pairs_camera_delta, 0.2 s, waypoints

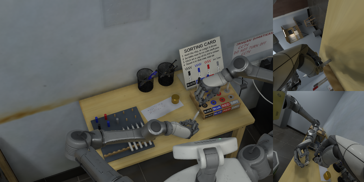R 298 45 1793, -27 73 63, -94 -6 -33, 1, tips 17 42 134, 26 61 135, 7 59 135, -11 47 60. L 259 148 1871, 53 -44 73, -80 -54 25, 4, tips 17 -41 134, 26 -61 135, 9 -61 136, -10 -40 65. Base. Camera 1602, -3 -63 -77

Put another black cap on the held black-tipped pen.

R: position x=+3 y=+3 z=+0 rotation rx=+0.1 ry=-1.3 rz=+1.4 grip=-1 thumb thumb_x=-2 thumb_y=+13 thumb_z=-5 index index_x=-2 index_y=-9 index_z=-3 middle middle_x=+0 middle_y=-4 middle_z=-2 ring ring_x=+0 ring_y=+0 ring_z=+0 | L: rotation rx=+0.0 ry=+0.1 rz=-0.1 grip=-4 thumb thumb_x=+1 thumb_y=-28 thumb_z=-13 index index_x=-4 index_y=+15 index_z=-7 middle middle_x=-3 middle_y=+15 middle_z=-8 ring ring_x=+0 ring_y=-1 ring_z=-1 | base forward=+0 left=+0 turn_left=+0.0
